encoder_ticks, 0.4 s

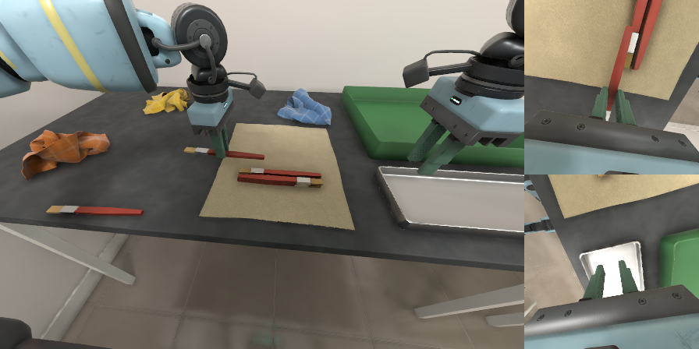R joints 156 49 -98 103 -69 99 -35, 512 -251 106, 0 0 -100, 100 0 0, 26. L joints 151 28 -102 90 -71 89 -33, 567 132 61, 1 0 -100, -100 4 -1, 15. Torso joints 213. Base. Head 6 46. Camera 253 8 311, 69 7 -72, 10 -100 0
3826,2601,934,3225,1260,3169,1649,26,3768,2367,890,3069,1246,3065,1673,15,213,0,0,2048,2113,2570

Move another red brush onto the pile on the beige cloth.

3826,2601,934,3224,1260,3169,1649,26,3766,2265,919,3076,1264,3050,1805,13,213,0,0,2048,2113,2570
